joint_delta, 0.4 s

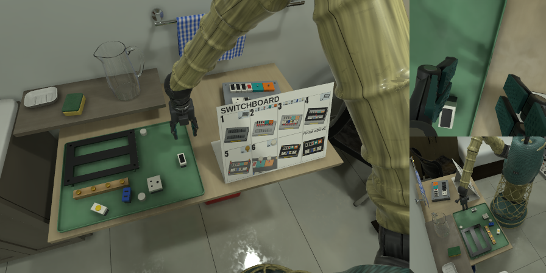R joints 139 8 -5 107 -6 -32 41, 718 -323 91, -1 0 -100, -70 -71 1, 60. Torso joints 561. Base. Camera 367 64 800, 31 -47 -82, -83 -55 0

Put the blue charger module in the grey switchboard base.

R495480600499421488359500 B500500500
